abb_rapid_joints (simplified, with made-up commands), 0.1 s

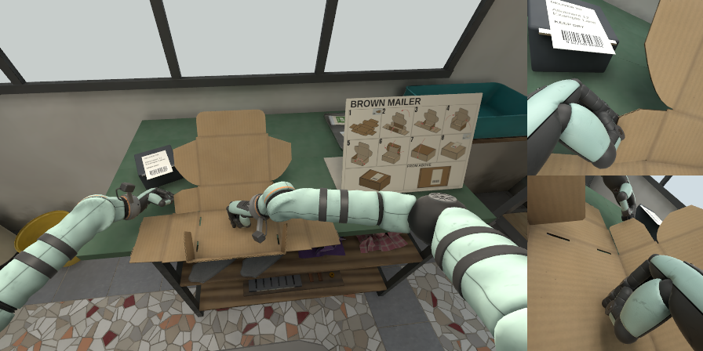R joints 60 35 -74 95 59 -42 44, 465 29 853, -2 20 -98, 64 76 14, 0, tips 18 37 68, 14 41 105, 5 36 63. L joints 29 47 -30 87 89 -42 70, 550 193 883, 6 -90 -43, -90 -23 36, 0, tips 18 -37 67, 14 -42 105, 5 -37 63. Torso joints 283. Base. Head -6 41. Camera 118 -9 1412, 69 -8 -72, -11 -99 1
T_ROB_R: MoveAbsJ [60.0,35.3,-73.5,95.1,58.6,-41.9,43.6], v10, fine, tool0;
T_ROB_R: g_MoveTo 0.0;
T_ROB_R: Set_thumb [18.1,37.0,67.6];
T_ROB_R: Set_index [14.2,41.3,104.9];
T_ROB_R: Set_middle [5.3,36.2,62.6];
T_ROB_L: MoveAbsJ [28.5,47.0,-30.1,87.2,89.3,-41.8,70.2], v10, fine, tool0;
T_ROB_L: g_MoveTo 0.0;
T_ROB_L: Set_thumb [17.9,-36.9,67.5];
T_ROB_L: Set_index [14.2,-41.7,104.8];
T_ROB_L: Set_middle [4.8,-36.5,62.8];
Set_torso [283.1];
Set_base [0.0,0.0,0.0];
Set_head [-6.2,41.4];

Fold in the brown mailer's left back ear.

T_ROB_R: MoveAbsJ [59.8,34.8,-73.9,93.9,58.6,-41.5,43.1], v50, fine, tool0;
T_ROB_R: Set_thumb [17.9,36.7,67.0];
T_ROB_R: Set_index [12.3,55.8,106.8];
T_ROB_R: Set_middle [6.1,35.5,62.2];
T_ROB_L: MoveAbsJ [26.7,49.0,-30.1,93.6,83.1,-40.8,76.6], v300, fine, tool0;
T_ROB_L: Set_thumb [18.6,-37.8,68.0];
T_ROB_L: Set_index [13.6,-42.8,105.6];
T_ROB_L: Set_middle [4.8,-36.6,62.7];
Set_base [0.0,-0.1,0.0];
